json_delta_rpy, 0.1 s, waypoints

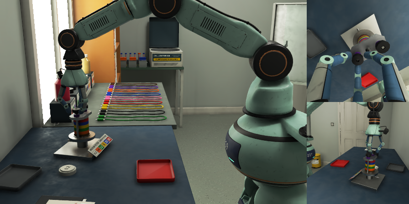R 636 -143 174, 0 -1 -100, -97 -25 0, 36, tips 0 -26 147, 22 13 147, -22 13 147. Base. Camera 416 1029 516, -5 -96 -26, -100 5 0

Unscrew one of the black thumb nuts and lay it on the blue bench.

{"arm": {"position": {"x": 0.3, "y": 0.3, "z": -0.3}, "rotation": {"roll": 0.1, "pitch": 0.0, "yaw": 0.6}, "grip": 0.18, "thumb": {"thumb_x": 0.0, "thumb_y": 5.0, "thumb_z": 0.0}, "index": {"index_x": -5.0, "index_y": -3.0, "index_z": 0.0}, "middle": {"middle_x": 4.0, "middle_y": -3.0, "middle_z": 0.0}}, "base": {"forward": 0.5, "left": 0.0, "turn_left": 0.0}}
